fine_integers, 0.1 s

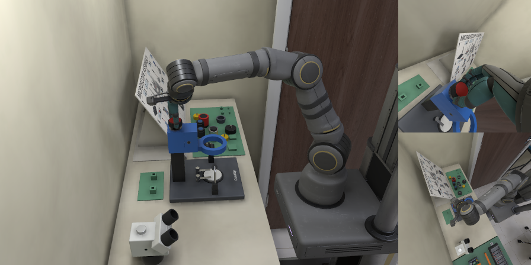R 497 -80 1060, 0 1 -100, 11 -99 -1, 31, tips 12 17 105, 20 61 105, 5 61 105. Base. Camera 468 766 1597, -4 -82 -57, -100 6 -2
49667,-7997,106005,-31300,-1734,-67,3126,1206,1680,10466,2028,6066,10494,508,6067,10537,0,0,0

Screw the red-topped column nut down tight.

49659,-8037,105979,-31086,4828,34,1639,1406,2880,10266,1929,5666,10394,508,5667,10437,2,-4,-1
